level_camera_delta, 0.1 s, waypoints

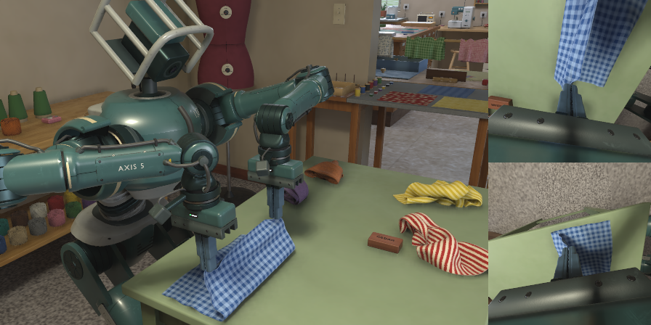R -71 465 723, 5 100 -1, -83 5 56, 1. L 62 463 918, 2 100 -2, -84 3 55, 2. Base. Camera 1362, -1 35 94, 100 2 0

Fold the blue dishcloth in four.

R475518515500500500499 L478517516500500500499 B500500500
